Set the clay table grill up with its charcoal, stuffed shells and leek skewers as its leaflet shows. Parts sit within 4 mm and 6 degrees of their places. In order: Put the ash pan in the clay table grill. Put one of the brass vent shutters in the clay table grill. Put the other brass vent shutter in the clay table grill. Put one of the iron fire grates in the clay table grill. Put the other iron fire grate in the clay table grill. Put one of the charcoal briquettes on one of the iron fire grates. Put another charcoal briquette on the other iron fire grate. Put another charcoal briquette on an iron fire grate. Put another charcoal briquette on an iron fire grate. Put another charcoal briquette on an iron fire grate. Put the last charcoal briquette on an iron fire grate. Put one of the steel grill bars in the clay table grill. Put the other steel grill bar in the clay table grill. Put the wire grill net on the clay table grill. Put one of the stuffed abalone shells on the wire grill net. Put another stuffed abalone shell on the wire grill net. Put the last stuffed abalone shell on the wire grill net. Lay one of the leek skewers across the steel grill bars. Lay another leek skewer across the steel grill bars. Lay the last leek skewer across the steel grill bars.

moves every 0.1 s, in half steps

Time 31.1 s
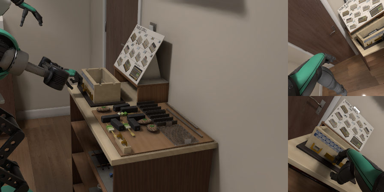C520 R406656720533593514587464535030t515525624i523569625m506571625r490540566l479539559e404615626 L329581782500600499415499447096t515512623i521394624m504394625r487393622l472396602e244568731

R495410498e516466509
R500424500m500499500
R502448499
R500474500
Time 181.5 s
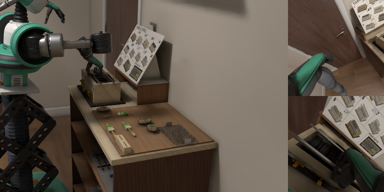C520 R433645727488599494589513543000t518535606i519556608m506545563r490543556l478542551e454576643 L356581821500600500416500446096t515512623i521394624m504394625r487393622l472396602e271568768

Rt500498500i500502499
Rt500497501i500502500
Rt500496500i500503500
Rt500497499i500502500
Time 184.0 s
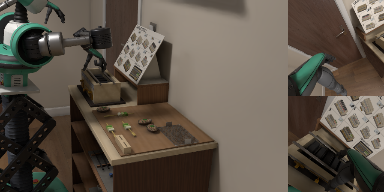C520 R433632727488599494589514543096t516489623i523605624m506601625r490540566l479539559e454570642 L356581821500600500416500446096t515512623i521394624m504394625r487393622l472396602e271568768

Ri501502500
hold
hold
hold
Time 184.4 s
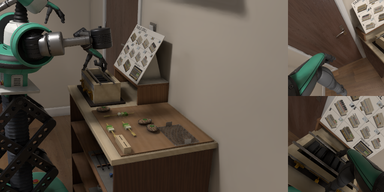C520 R433632727488599494589514543096t515488623i524606624m506606625r490540566l479539559e454570642 L356581821500600500416500446096t515512623i521394624m504394625r487393622l472396602e271568768

hold
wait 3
R507492486t500510502i500492501m500495500
R515486468t500516502i500487501m500489500
R534484439t500516501i500486500m500487500
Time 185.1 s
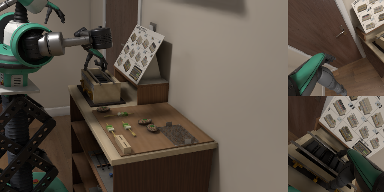C520 R433631726488599494589514543093t515493624i524600625m506603625r490540566l479539559e454570639 L356581821500600500416500446096t515512623i521394624m504394625r487393622l472396602e271568768

R547486414t500512500i500488500m500488500e510496401
R562494397t500511500i500487500m500488500e504496376
R571504392t500513500i500487500m500488500
R576510394t500514500i500488500m500488500
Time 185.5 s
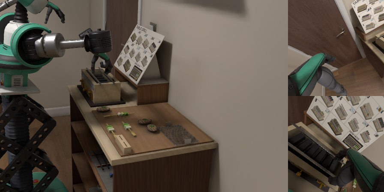C520 R444630709488599494589513543058t515511625i524583625m506586625r490540566l479539559e455570616 L356581820500600500416500446096t515512623i521394624m504394625r487393622l472396602e271568768

R579516397498498501500t500510500i500488500m500488500
R583518402496490501500t500509500i500488500m500488500
R586520403496482500500t500509500i500488500m500488500e455518393
R588522407492468501500t500510500i500495500m500489500e452514403
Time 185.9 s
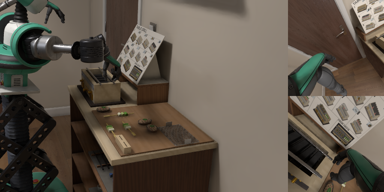C520 R462633686488599492586515548026t515526625i524565625m506569625r490540566l479539559e448574592 L356581820500600500416500446096t515512623i521394624m504394625r487393622l472396602e271568768

R588524409490454502500t500504500i500496500m500495500e454512422
R590524412487444501500t500500499i500499500m501500500
R591524414487440499500t501507498i499495499m500497499r500501499l500500499
R591528416487438499500t500502500i500499500m500498500r500501500l500500501
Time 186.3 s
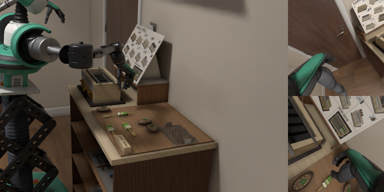C520 R480638668491598480565521573016t515531624i524561625m506564625r490540566l479539559e440577579 L356580820500600500416500446096t515512623i521394624m504394625r487393622l472396602e271568768

R592530418486438497500t500506499i500497499m500497499r500500499l500501500
R595530421487438494500t501513496i499493498m500493498r500500497l500501498
R595530421487438494500t500498500i500502500m500500501r500500501l501500500
R596530423488438492500t499494502m500502501l500499501
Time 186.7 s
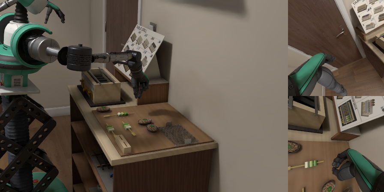C520 R497644654502596471535526590001t516541622i523556624m506558624r490540564l479540558e440579579 L356581820500600500416500446096t515512623i521394624m504394625r487393622l472396602e271568768

R597532425490438491500r500500502e523502530
R598534426489438489500
R599534430489438489500t500499500
R596536433491440488500
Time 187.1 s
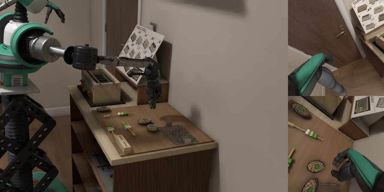C520 R519651637521593469492533594014t515532624i524562625m506561625r490540566l478539560e445580586 L356581820500600500416500446096t515512623i521394624m504394625r487393622l472396602e271568768

R593532441493444488500
R574524453494458490500
R550516469494470491500
R524508484
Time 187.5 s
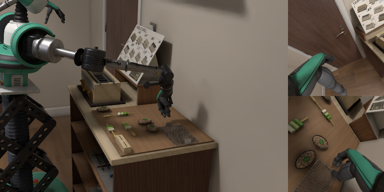C520 R535656628535590475466537586014t515532624i524562625m506561625r490540566l478539560e451585599 L356581820500600500416500446096t515512623i521394624m504394625r487393622l472396602e271568768

R509502494
hold
R500498500500500500500
hold
hold
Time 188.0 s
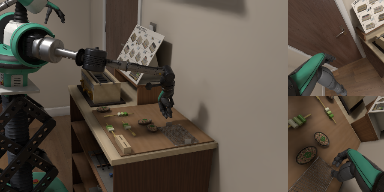C520 R536657627537590476464538585014t515532624i524562625m506561625r490540566l478539560e452586601 L356581820500600500416500446096t515512623i521394624m504394625r487393622l472396602e271568768

R500510500
R500522500
R500536500
R500540500
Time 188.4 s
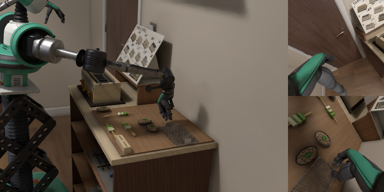C520 R536660627536590476464538585014t515532624i524562625m506561625r490540566l478539560e452587602 L356581820500600500416500446096t515512623i521394624m504394625r487393622l472396602e271568768

R500536500
R500524500499500498500
hold
hold
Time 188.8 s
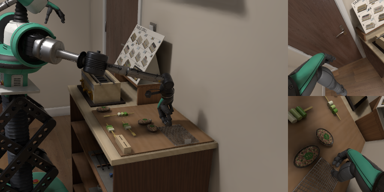C520 R536666628537590475464538585014t515532624i523561625m506561625r490540566l478539560e452590603 L356581820500600500416500446096t515512623i521394624m504394625r487393622l472396602e271568768

Ri500500501
hold
hold
Rt500505500i500496500m500495500
Ri500494500
